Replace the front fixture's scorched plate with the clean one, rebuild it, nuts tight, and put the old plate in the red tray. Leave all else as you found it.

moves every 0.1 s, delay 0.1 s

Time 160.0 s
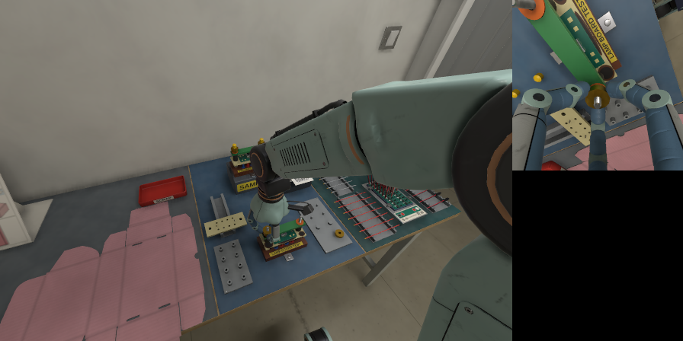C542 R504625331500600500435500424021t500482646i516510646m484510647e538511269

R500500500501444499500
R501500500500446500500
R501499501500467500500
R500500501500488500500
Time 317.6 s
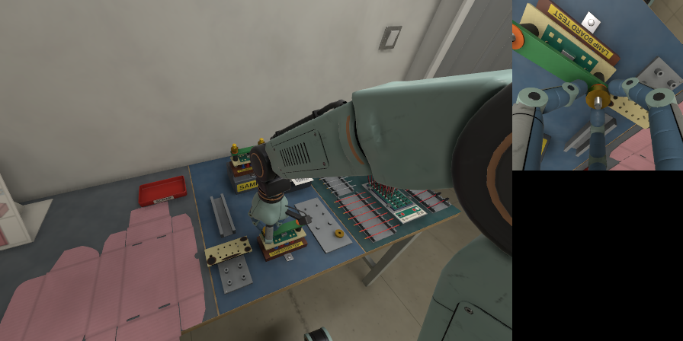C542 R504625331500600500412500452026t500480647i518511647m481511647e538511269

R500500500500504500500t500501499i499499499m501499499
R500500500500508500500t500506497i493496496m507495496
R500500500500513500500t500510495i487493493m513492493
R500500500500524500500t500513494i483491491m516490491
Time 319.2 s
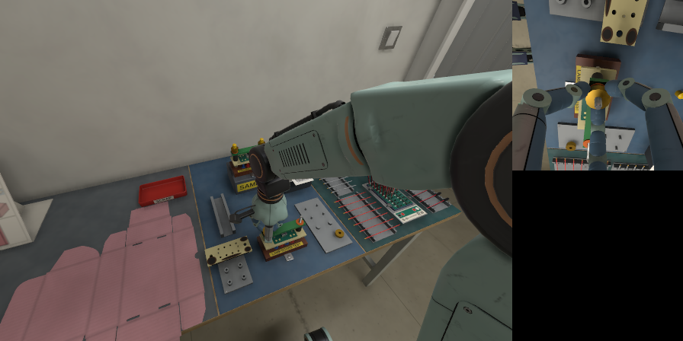C542 R504625331500600500512500599021t500482646i517508646m484510646e538511269

R501500500500555500500
R501500500500555500500
R502499500500554500500
R502499500500554501500
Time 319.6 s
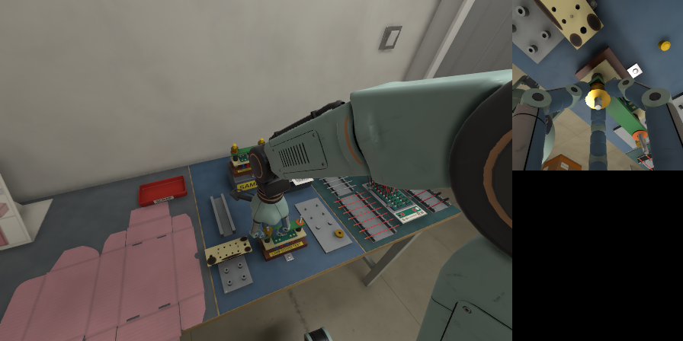C542 R504625331500600500580500559021t500482646i517507646m484510646e538511269

R501499500500555501500i481499491m512488492
R501499500499554500500
R501500500499554500500i479503491m510484492
R501499500500556500500
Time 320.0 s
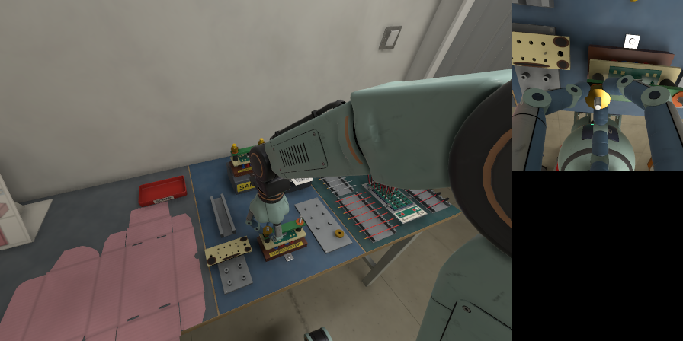C542 R504625331500600500599500484021t500482646i518505645m486513646e538511269

R501499499500551500500i480502492m507480492
R500500499500533500500i483500493m505477492
R499499499500513500500
Rt501514494i484504495m505476492
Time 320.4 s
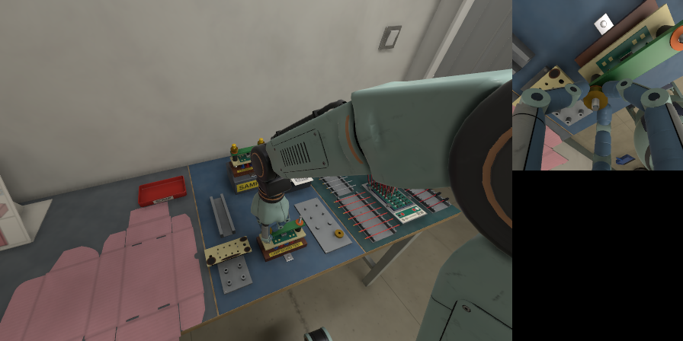C542 R504625331500600500567500426020t500481646i515506644m489516645e538511269

R499500499t501513494i482504494
Rt501510496i488499495m510488494
R499500499500499500500t500503499i495501499m503495499
R499500499500496500500t500499500i501500500m499501500
R500500499500492500500t500497500i502502500m497501500
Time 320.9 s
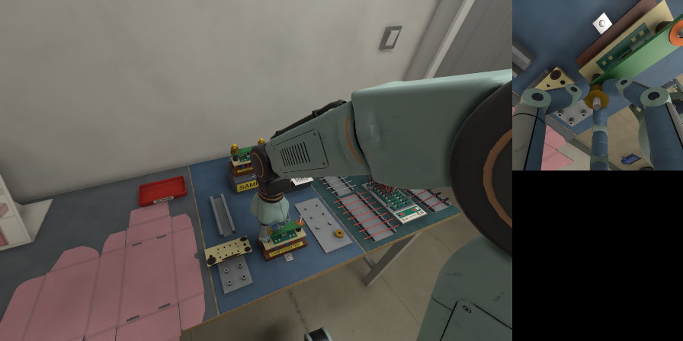C542 R504625331500600500566500425021t500481646i517505645m485513646e538511269

R500500499500487500500t500497500i502503500m497501500
R500500499500476500500
R500500500500465500500
R500500500500458500500
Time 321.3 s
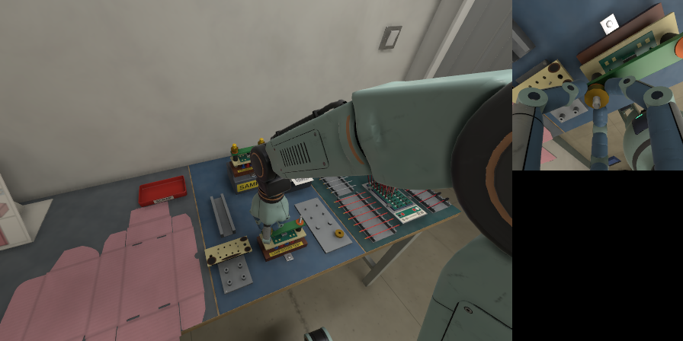C542 R504625331500600500581500441027t500478647i519507646m482514646e538511269

R500500500500455499500
R500500500500454499500
R500500500500454500500t500499500i501502500m499499500
R500500500500455500500
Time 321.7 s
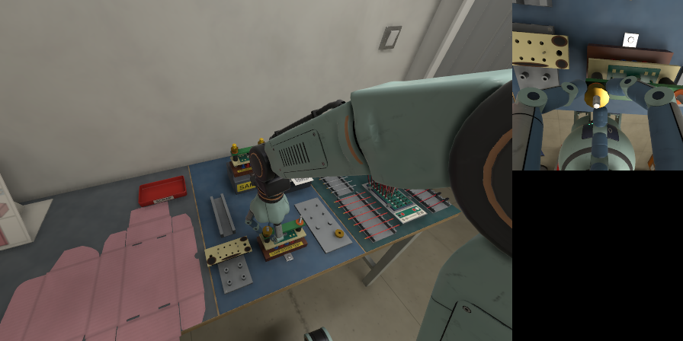C542 R504625331501600500600499502028t500478647i520508646m482514646e538511269

R500500500500454500500m498499500
R500500500500455500500
R500500500500458500500t500499500i501501501
R500500500500473500500i501502501m499499500
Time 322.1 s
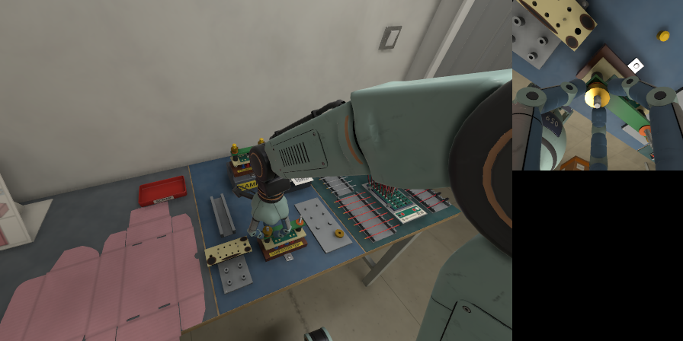C542 R504625331500600500577500564030t500477647i520510646m481513646e538511269

R500500500500490500500m499499500
hold
hold
R500500500500502500500t500505500i496498500m504498500
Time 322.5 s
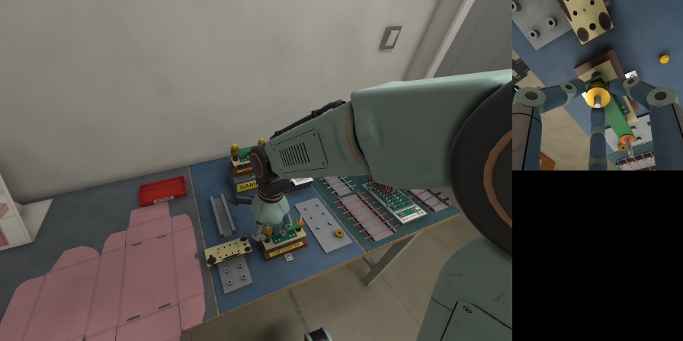C542 R504625331500600500558500581032t500476647i521511646m480512646e538511269

R500500500500504500500
R500500500500504500500t500505500i495498500m504498500
R500500500500505500500t500501500i499500500m504497500
R500500500500508500500t500500499m504497500
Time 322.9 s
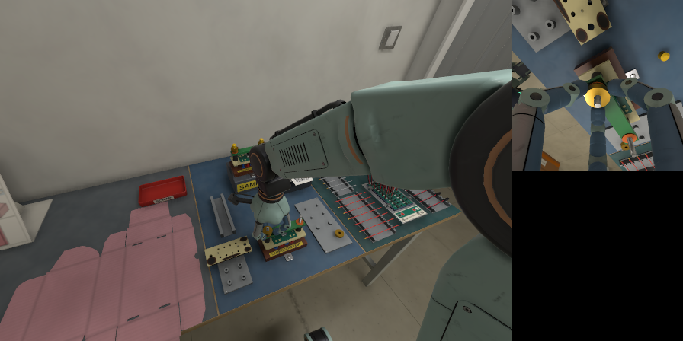C542 R504625331500600500562500579025t500479647i519510647m483510646e538511269

R500501500500513500500m501499500
R500501500500524500500t500506498i492496497m504497498
R500500500500535500500t500510497i489494495m508495495
R500500500500541500500t500509498i491495496m507494496
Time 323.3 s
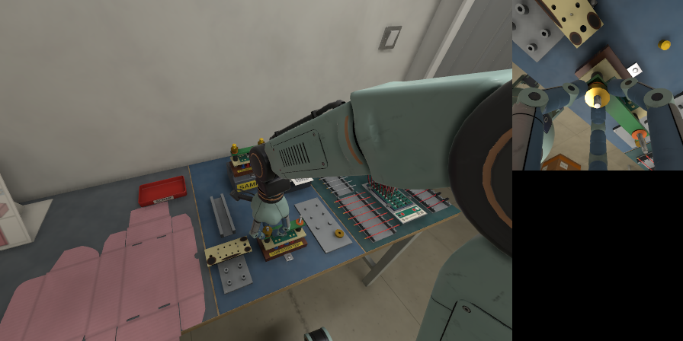C542 R504625331500600500578500563024t500479646i518510647m485510647e538511269

R500500500500543501500t500509496i490496495m507491495
R500500501500545501500t500510496i487497495m506488495
R500500501500545500500t500512495i484498494m509489494
R500499500500545500500t500512494i482500493m510486492
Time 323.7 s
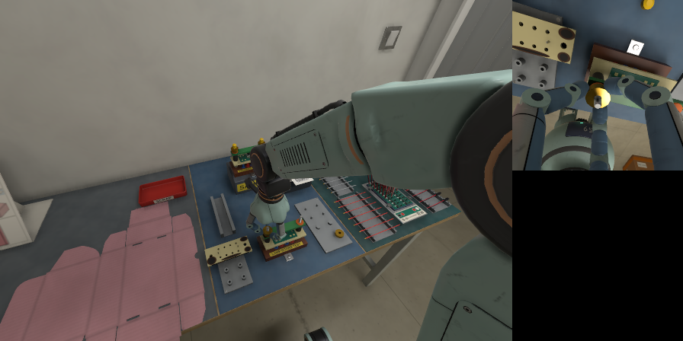C542 R504625331500600500600500505021t500481647i519505646m486512646e538511269

R501499500500545500500t500513494i481502493m511483491
R501499500500546500500i480505493m509480491
R501499499500542500500i479508494m506477492
R499499498500527500500t500514494i483505494m505476492
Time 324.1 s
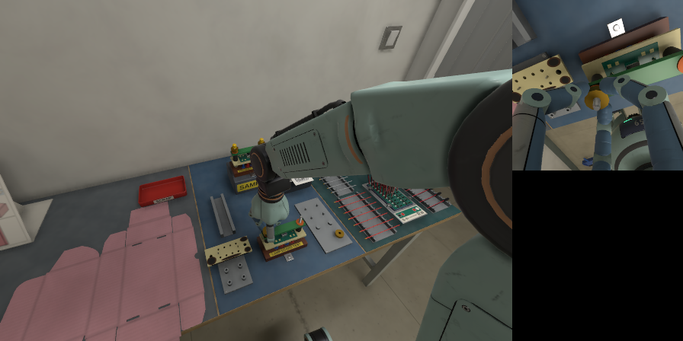C542 R504625331500600500582500442020t500481646i516503645m490516645e538511269

Rt500513494i485505495m504475492
Ri485506495
R498499499500501500500
Rt501514494i484507495
Rt501510495i489501496m505483494
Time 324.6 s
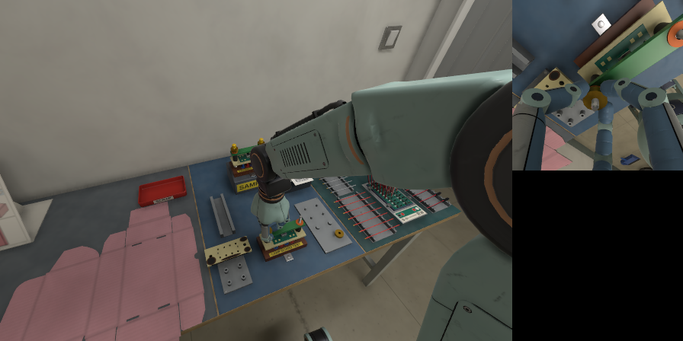C542 R505625331500600500566500425019t500481647i515504645m492517645e538511269

Rt500504499i496501499m502495499
Rt500499500i501501500m499500500
Rt500497500i502502500m496501500
R499499499t500495500i503503500m494501500
Rt500487499i510510500m483502501
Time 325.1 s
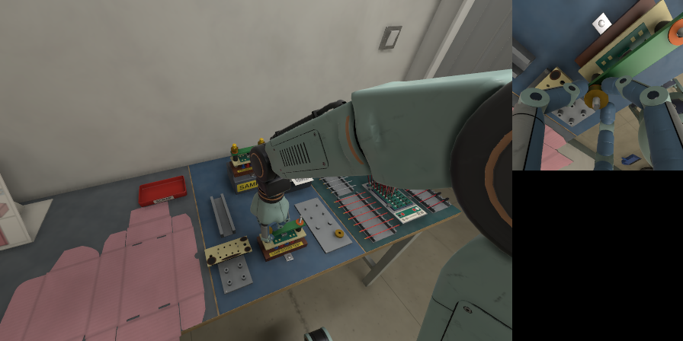C542 R504625331500600500565500424025t500479647i518504646m491519645e538511269

R500498500t500490500i512512501m481499502
R500492500t500494500i509511501m486498502
R500485500i503505501m494497501
R500478499
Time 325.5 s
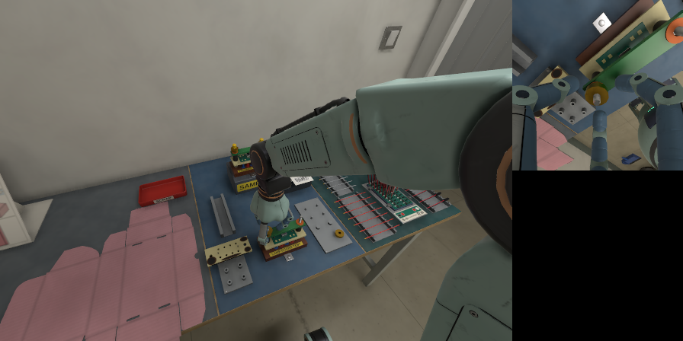C542 R504623331500600500565500424048t500469647i528515646m474518647e538511268

R502475500500497500500
R510480502500480500500m500499500
R521486504500461500500i499500500
R535493506500452500500
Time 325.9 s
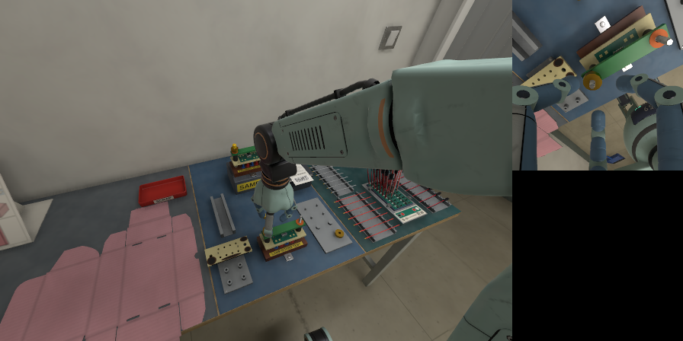C542 R507614331500600500579500439047t500469647i528516647m473516647e541509263

R547498508500450499500
R551500509500451499500
R552500510500450499500
R552502509500451499500
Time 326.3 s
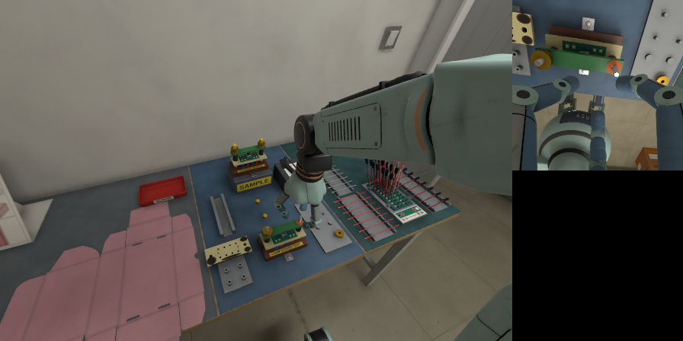C542 R527613335499600500600501508046t500469647i527516647m473516647e542509260

R552505509501450498500
R549511509501451498500
R546518509500451499500
R540527508500450499500
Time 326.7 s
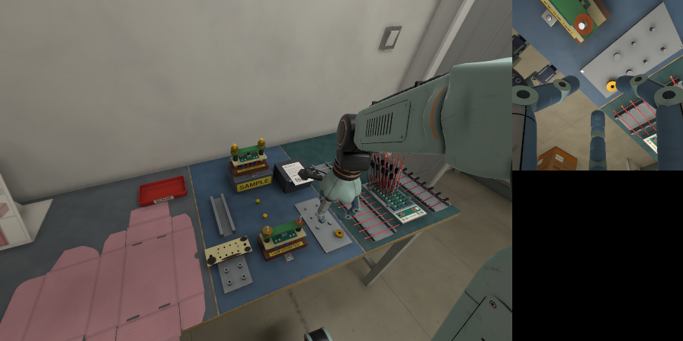C542 R549616339499600500569501573046t500469647i527516647m473516647e542509263

R533534507501450498500
R523540505501451498500
R515544503500451499500
R508537501500458499500
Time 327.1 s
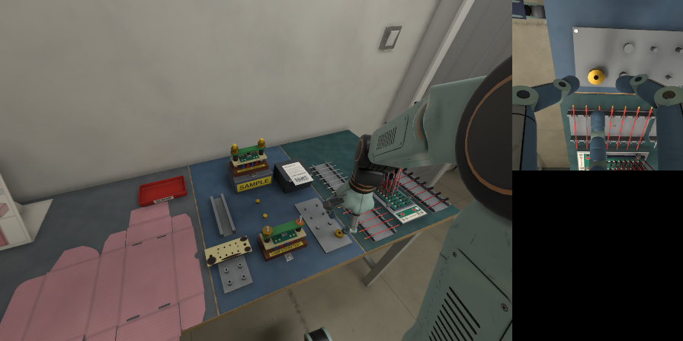C542 R561631342500600500501500600046t500469647i527516647m473516647e544512275

R503526500500469499500
R500514499500482499500
hold
hold
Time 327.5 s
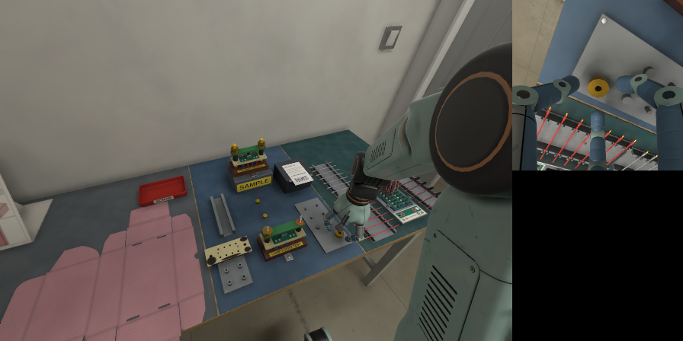C542 R563641342500600500463501593046t500469647i527516647m473516647e546516283

R500500500
R500501500t500505500i496497500m504497500
R500505500
R500509500t500505500i496497500m504497500
R499510500500500501500t500505500i495497500m504497500
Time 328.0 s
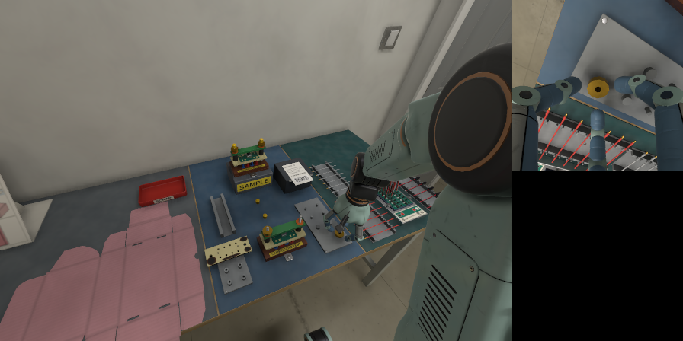C542 R563642342501600500464500593040t500472647i525514647m476514647e546516284

R499509500t500505500m504498500
R500507500t500505500i495498500m505498500
R500504500t500505500i495498500m505498500
R500502500t500505500i495497500m505497500
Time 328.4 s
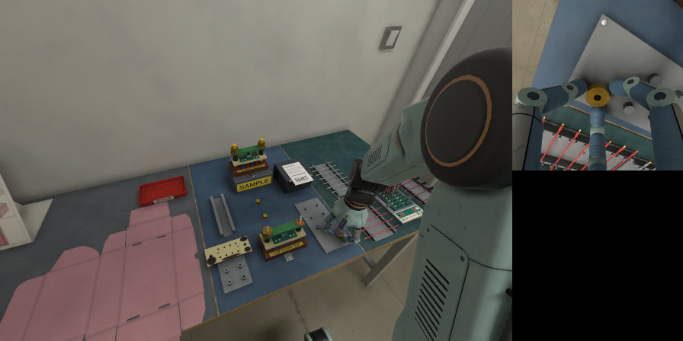C542 R562646342500600500464500593029t500478647i520511647m480512647e547517287

Rt500505500i495497500m505497500
Rt500502499i498499499m502499499
Rt500505498i494496497m506496497
Rt500506497i493495496m508495496
R500497500
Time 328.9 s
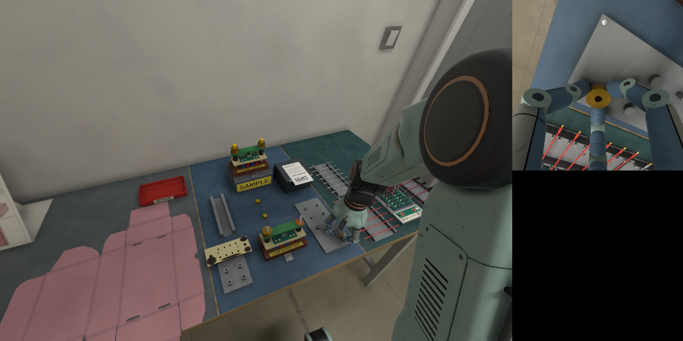C542 R562646342500600500464500593023t500481647i517510647m483510647e547517287

R500493500
R500487500i493496497m507496497
R500482500500497500500
R499474500500480500500
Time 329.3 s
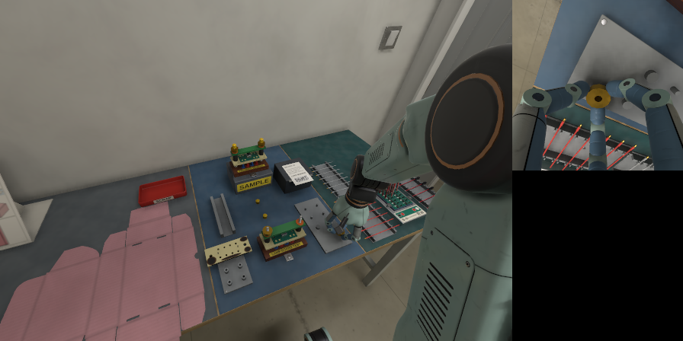C542 R562642342500600500463500593022t500481647i517510647m483510647e546516285

R498468500500462499500
R497466500500454499500
R495466500500453500500
R491465500500452500500
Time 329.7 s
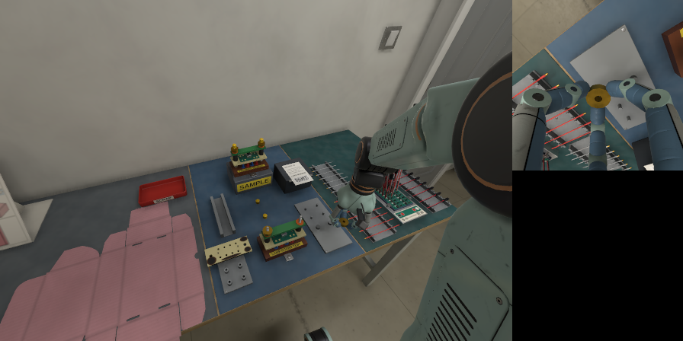C542 R561628342500600500420500560022t500481647i517510647m483510647e544513276

R487466499500451500500
R482471499500452500500
R477475499500451500500
R471482499500451499500
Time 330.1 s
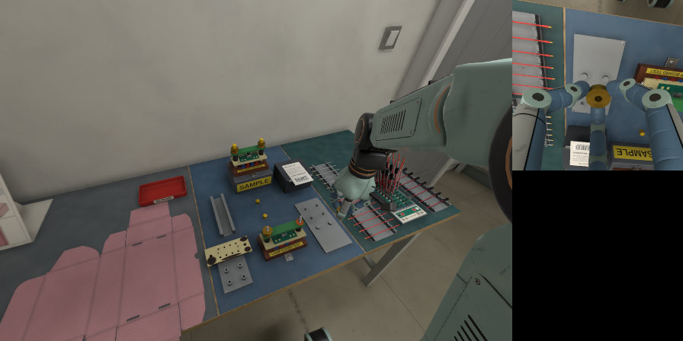C542 R555615342500600500400500492022t500481647i517510647m483510647e542510267

R467489499500451499500
R465496499499452500500
R464500499499452500500
R466504499500453500500
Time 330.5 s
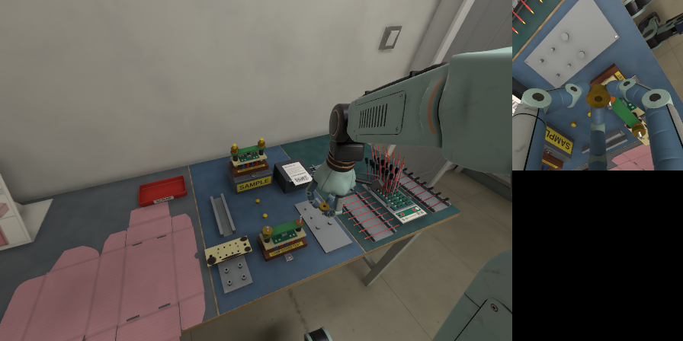C542 R541611341501600500431500428022t500481647i517510647m483510647e542509263

R467507499500453501500
R477512500500461501500
R487514500500471501500
R495509500500485500500
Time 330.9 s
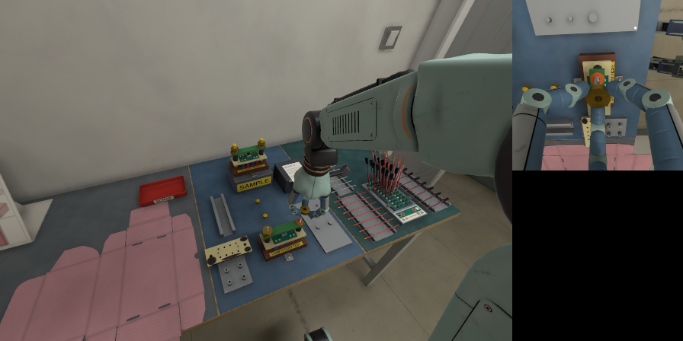C542 R529615341500600500486500401022t500481647i517510647m483510647e541510265

hold
hold
R500501500
R500503500
R500504500
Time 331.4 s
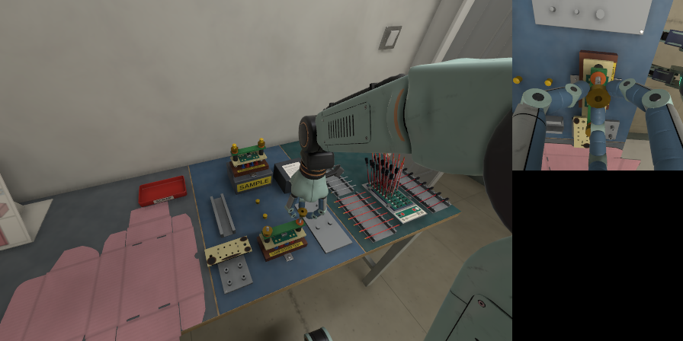C542 R528616341500600500494500400022t500481647i517510647m483510647e541510266

R500503500
R500504500
R500505500
R500504501
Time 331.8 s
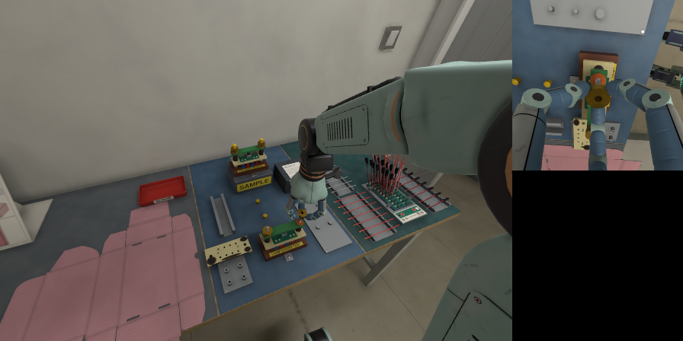C542 R528618340500600500494500400022t500481647i517510647m483510647e541510267

R500503500
R500502500
hold
hold
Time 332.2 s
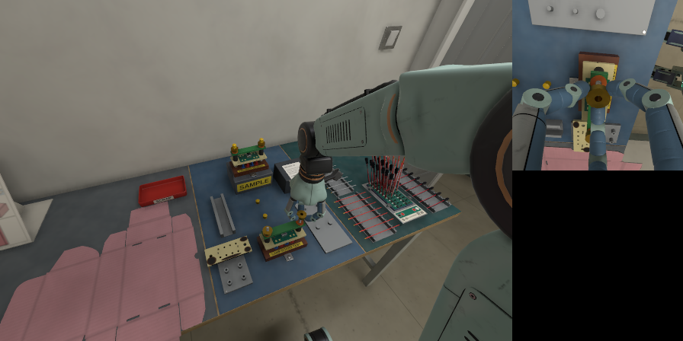C542 R528619341500600500494500400022t500481647i517510647m483510647e540510268

hold
R500505500
R500510500
R500511500
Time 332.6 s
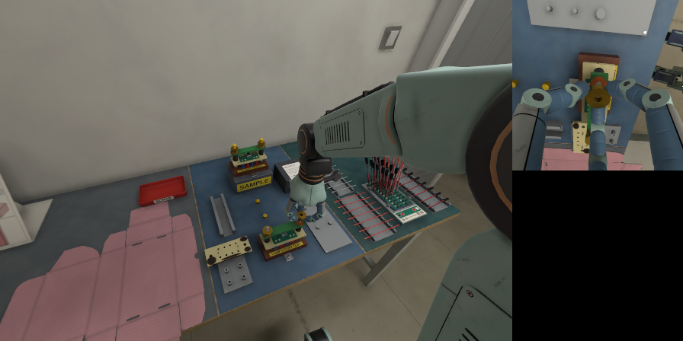C542 R528621341500600500494500400022t500481647i517510647m483510647e540511268

R500508500
R500504500
hold
hold
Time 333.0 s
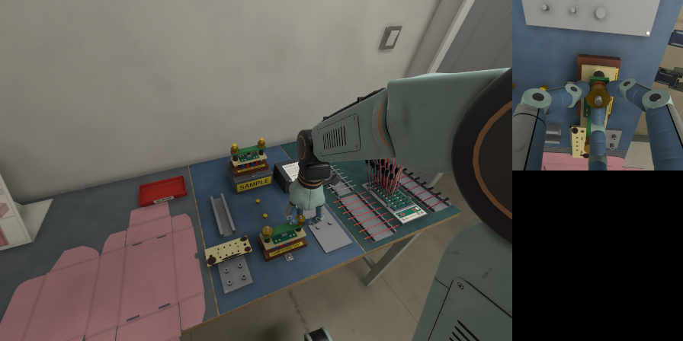C542 R528624341500600500494500400022t500481647i517510647m483510647e540511270

R500500500500505500500t500508496i489494494m511494494
R500500500500512500500t500511495i486493493m514493493
R500500500500524500500i486493492m513492493
R500500500500536500500
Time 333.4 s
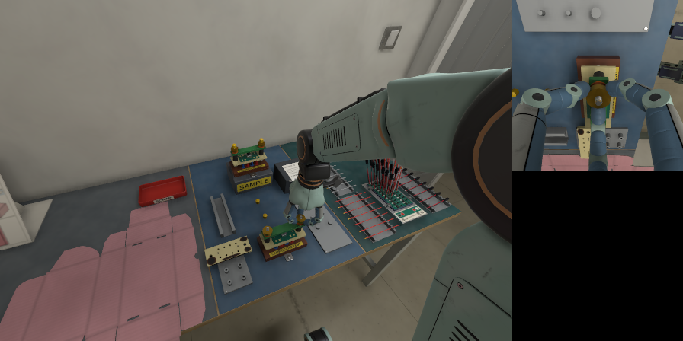C542 R528624341500600500481500402022t500482646i517509646m484510646e540511270

R500500500500546500500
R500500500500552500500
R500500500500556500500
R500500500500557500500
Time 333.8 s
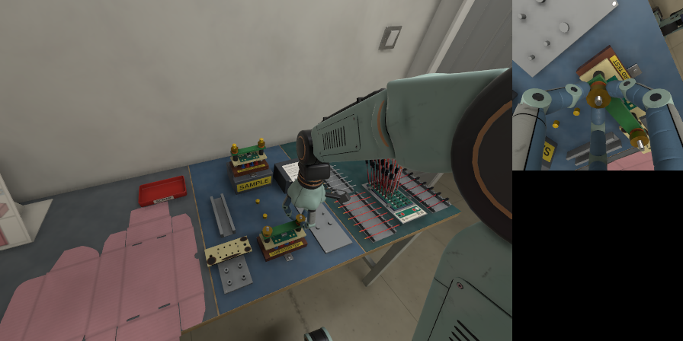C542 R528624341501600500422500438021t500482646i517509646m484510646e540511270

R500500500501556501500
R500500500501556501500
R500500500500557500500
R500500500499556500500
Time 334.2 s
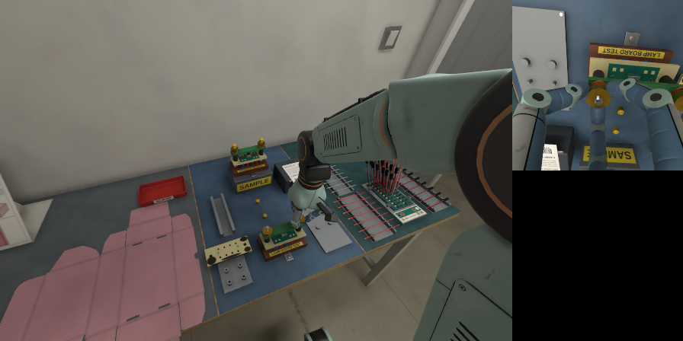C542 R528624341500600501401500516021t500482646i517509646m484510646e540511270

R500500500500557501500
R500500501501556501500
R500500501500556500500
R500500501500556500500
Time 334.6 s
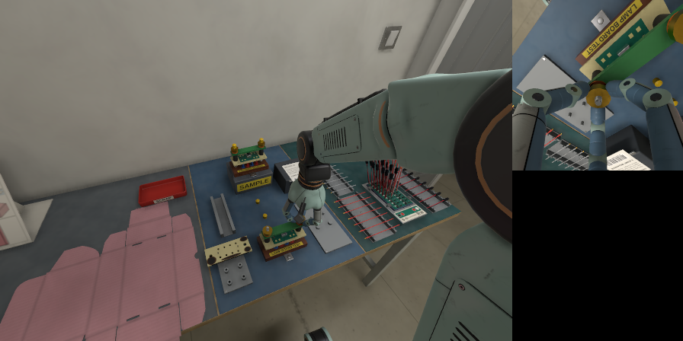C542 R528624340501600500447500585021t500482646i517509646m484509646e540511270

R500500501500556500500
R500500501500557501500
R500500501501556501500
R500500501501557500500
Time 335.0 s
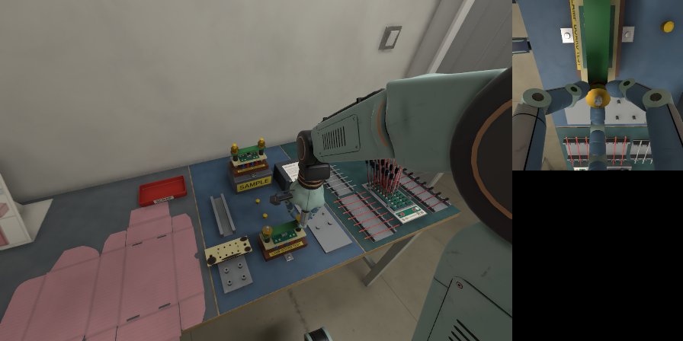C542 R528624340500600499527501596021t500481646i517509646m484509646e540511271

R500500501500556500500
R500500501500557500500
R501500501500556500500
R501500501501556500500
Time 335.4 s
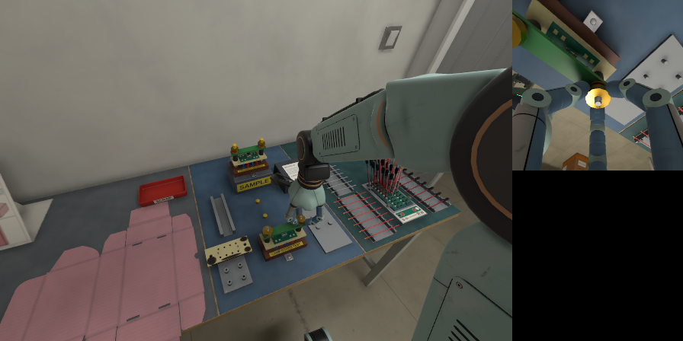C542 R528624340501600499590500544021t500481646i517509646m484509646e540511271

R501500501501557500500i486494494m512494494
R501500501500556501500
R501500501500556501500
R501500500500557500500
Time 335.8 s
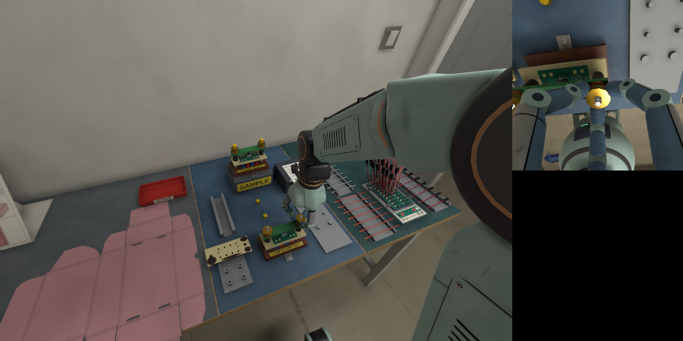C542 R528624340500600499593500462021t500481646i516509646m484509646e540511271

R501500500500556500500
R501500500500552500500
R501500500500533500500
hold
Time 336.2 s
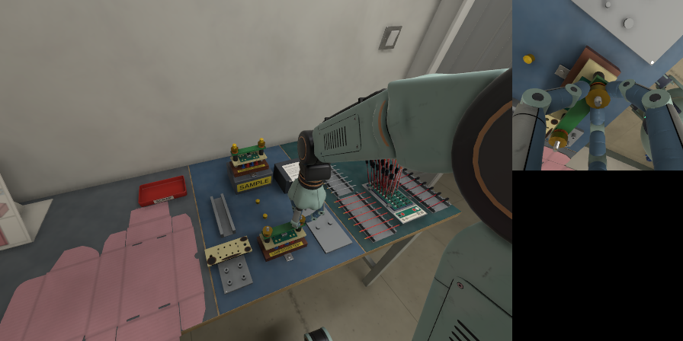C542 R528624340500600500540500408021t500482646i516510646m483509646e540511270

hold
hold
R501500500500498500500t500506498i493497497m507497497
R501500500500496500500t500499500i499500500m501500500
R501500499500492500500t500498500i502501500m498501500
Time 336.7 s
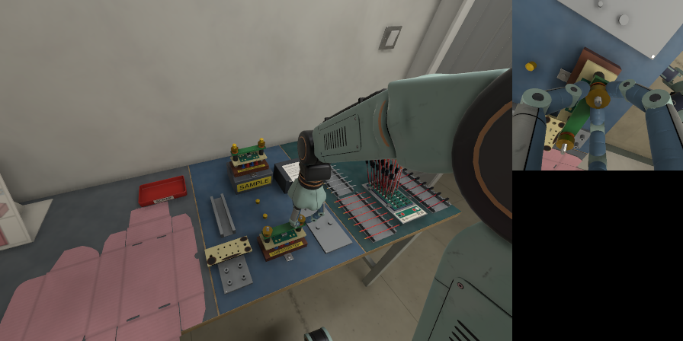C542 R528624341499600500536500407022t500482646i516510646m483509646e540511270

R500500499500486500500t500496500i504502500m497502500
R500500500500475499500
R500500500500464499500t500498500
R500500500500455500500t500498500
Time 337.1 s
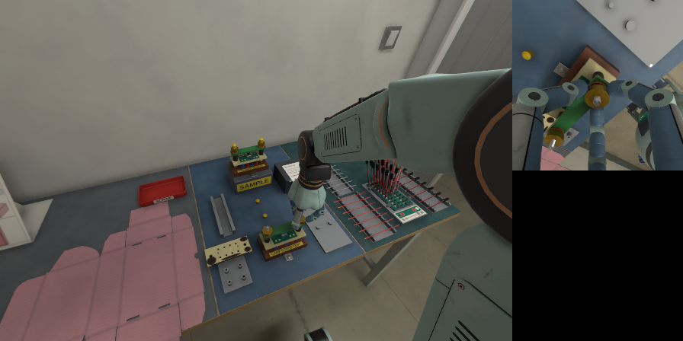C542 R528624340500600500556500417029t500478647i519512646m480511647e540511270

R500500500500448500500i501500500
R500500500500444500500i501500500
R500500500500445500500
R500500500500444500500i501500500
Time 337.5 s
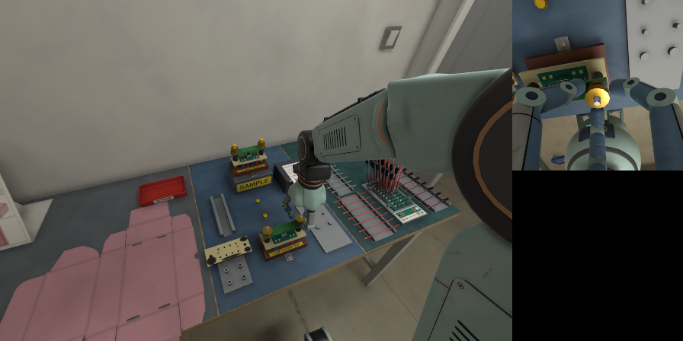C542 R528624340500600500597500477031t500476647i520512646m479512647e540511270

R500500500500443499500
R500500500500443499500
R500500500500443500500
R500500500500445500500
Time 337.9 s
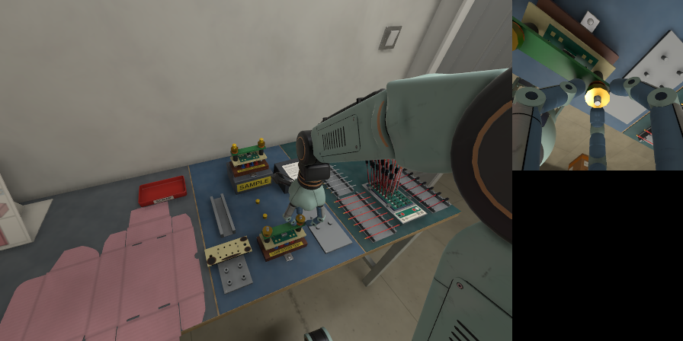C542 R528624340501600500582500558032t500476647i521512646m479512647e540511270

R500500500500444500500
R500500500500444500500
R500500500500443500500
R500500500500444500500
